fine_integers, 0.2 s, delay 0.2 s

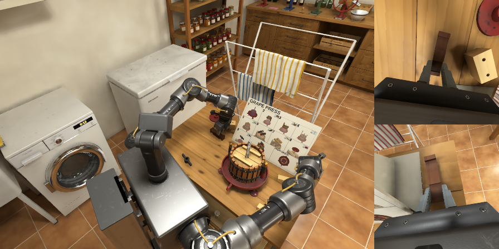R 821 -161 806, 54 17 -82, 30 -95 0, 27. L 604 337 834, -3 20 -98, 99 13 0, 24. Base. Camera -53 -415 1825, 36 64 -68, 84 -53 -6
82087,-16102,80618,-28765,-4391,-9019,2739,60398,33655,83406,-19680,-22353,-1987,2405,0,0,0

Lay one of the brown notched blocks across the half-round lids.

81958,-16235,81791,-28786,-4356,-9013,10,60404,33633,83414,-19680,-22352,-1989,2405,-1,-1,2
